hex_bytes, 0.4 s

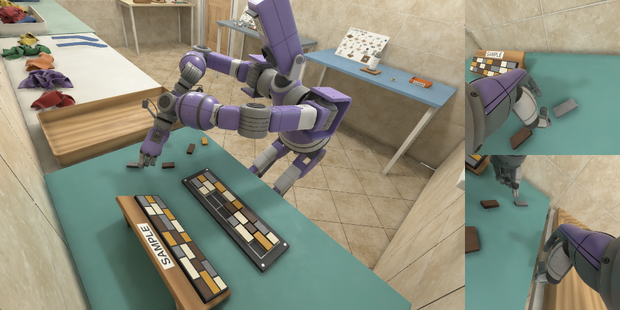R -210 552 845, 0 100 0, -83 0 -55, 15, tips 17 26 106, 17 68 107, 7 44 74, -10 40 66. L -252 564 595, -32 95 4, 8 -2 100, 15, tips 17 -25 106, 17 -68 108, 7 -43 74, -10 -41 66. Base. Camera 605, 7 64 76, 99 -10 0

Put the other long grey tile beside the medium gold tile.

800800800800800800D6780080080080080080080080080080080080098889692888F8886F0D5C800800800800800800800800800800800800800800800
